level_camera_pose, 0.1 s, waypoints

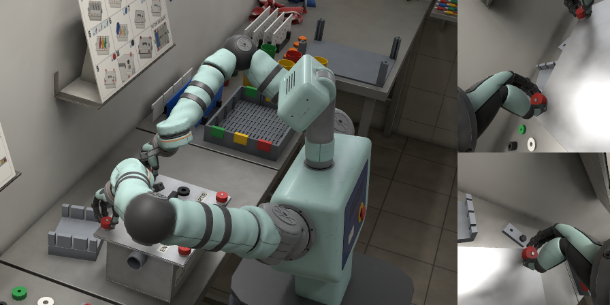R -87 1096 1633, 0 100 0, -48 0 88, 20, tips 9 22 104, 20 53 105, 5 57 105. L -167 1096 1420, 0 100 0, 70 0 -71, 20, tips 14 -22 104, 21 -55 105, 6 -56 105. Base. Camera 1256, 6 53 85, 99 -11 0
R478774658500600500452500588020t500500500i500500500m500500500 L458774605500600500570500429020t500500500i500500500m500500500 B500500500

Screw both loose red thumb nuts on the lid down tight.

R478774658500600500471500596006t512525491i498490496m499486494 L458774605500600500553500415006t497475490i497513496m499512495 B500499500
